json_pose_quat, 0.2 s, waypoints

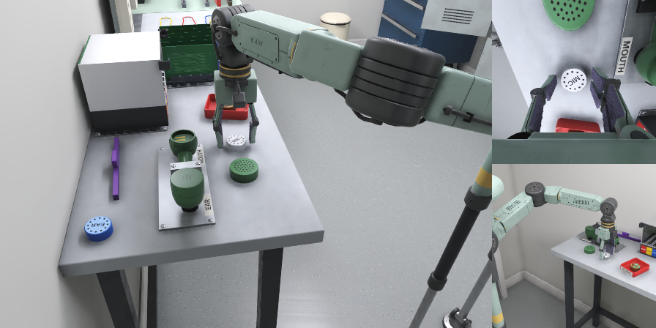R 610 -428 29, 0 0 -100, 94 -33 0, 60. Base. Camera 925 256 514, -36 -72 -60, -90 44 0
{"arm": {"position": [0.610, -0.428, 0.029], "rotation": [0.001, -0.817, -0.577, -0.001], "gripper": 0.060}, "base": [0.000, 0.000, 0.000]}

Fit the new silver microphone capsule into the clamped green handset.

{"arm": {"gripper": 0.039}}
